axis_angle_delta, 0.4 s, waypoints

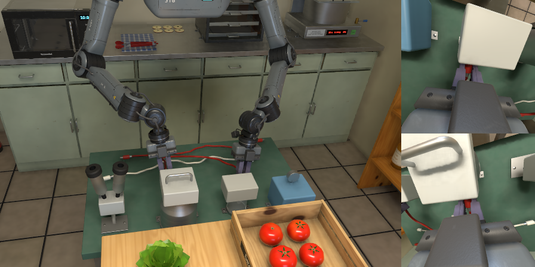R 436 -132 165, 27 14 -95, 0 -99 -14, 16. L 433 148 110, 26 -13 -96, 0 -99 14, 16. Base. Camera 1335 -236 966, -80 19 -57, 20 98 5

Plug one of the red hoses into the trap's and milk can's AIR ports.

right position: 0.0 0.0 0.0; gripper: 3.6
left position: 0.0 0.0 0.0; gripper: 3.6
base: -0.1 0.0 0.0
